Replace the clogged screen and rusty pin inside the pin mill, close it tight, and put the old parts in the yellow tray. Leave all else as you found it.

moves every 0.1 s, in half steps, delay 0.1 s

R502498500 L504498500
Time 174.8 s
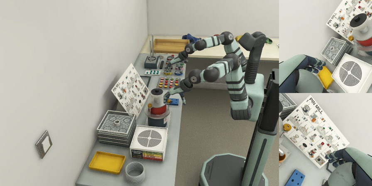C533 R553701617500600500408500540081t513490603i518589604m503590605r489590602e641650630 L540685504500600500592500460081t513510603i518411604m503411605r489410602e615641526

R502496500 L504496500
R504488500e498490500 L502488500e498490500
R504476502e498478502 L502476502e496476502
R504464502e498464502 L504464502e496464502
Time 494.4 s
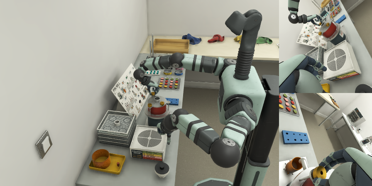C533 R515727589500600501595500532019t513523604i520555605m506554605r491536547e552655567 L523708462500600501532501405041t513498604i512424606m505463563r492466556e564647380

R504498502
hold
hold
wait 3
R506500501500508500500
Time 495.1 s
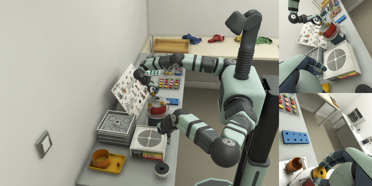C533 R515727589500600500595500531019t513523604i520555605m506554605r491536547e552655567 L523708462500600501532501405041t513498604i512424606m505463563r492466556e564647380

R506500499500518500500
R506500499498534500500
R506500499498552500500
R506500499500580500500
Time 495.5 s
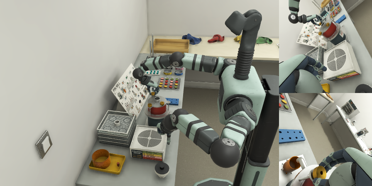C533 R515727589500600500600500509019t512523604i520555605m506554605r491536547e553655571 L523708462500600501532501405041t513498604i512424606m505463563r492466556e564647380

R506500497500600502500
R506500497500612502500
R506500495500614500500
R506502495498614500500
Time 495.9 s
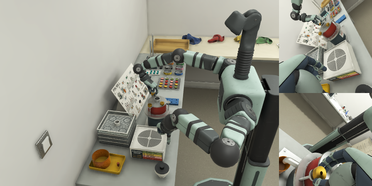C533 R514727589500600500572500430019t512522604i520554604m506553605r491536547e559653583 L523708462500600501532501405041t513498604i512424606m505463563r492466556e565647380

R504502496498614500500t503520494i499493498m499494498
R504502496500614500500
R504502496500614500500
R501502494500614500500
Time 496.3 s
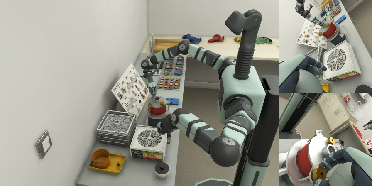C533 R514727589500600500498500400019t511522604i520554604m505553605r491536547e571644596 L524707462500600501532501405041t513498604i512424606m505463563r492466556e565647380

R501502494500614500500
R501504494500614500500e577472549
R501504494500614500500
R501504494500614500500
